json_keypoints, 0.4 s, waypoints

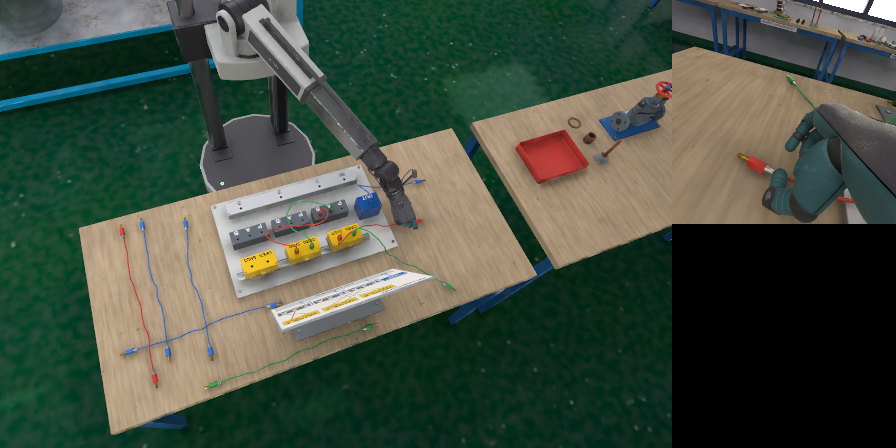R 813 386 830, 9 43 -90, 99 -13 4, 10, tips 18 28 104, 17 68 105, 7 37 87, -9 31 78, -18 32 70. Base. Camera 1343 -264 2276, -38 23 -90, 36 93 9
{"arm": {"points": [802.3, 334.4, 938.3, 798.2, 387.7, 829.8, 827.6, 383.9, 830.9], "thumb": [17.7, 27.6, 104.2], "index": [17.4, 68.0, 105.3], "middle": [6.6, 36.6, 86.6], "ring": [-8.7, 31.2, 78.0], "little": [-18.1, 32.0, 69.9]}, "base": [0.0, 0.0, 0.000]}

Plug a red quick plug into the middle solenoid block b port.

{"arm": {"points": [798.5, 353.6, 926.8, 799.0, 407.3, 818.6, 827.4, 401.6, 819.8], "thumb": [17.7, 27.7, 104.2], "index": [17.0, 68.3, 104.8], "middle": [6.6, 36.8, 86.9], "ring": [-8.8, 31.1, 77.6], "little": [-18.2, 31.7, 69.7]}, "base": [-0.1, 0.1, 0.000]}
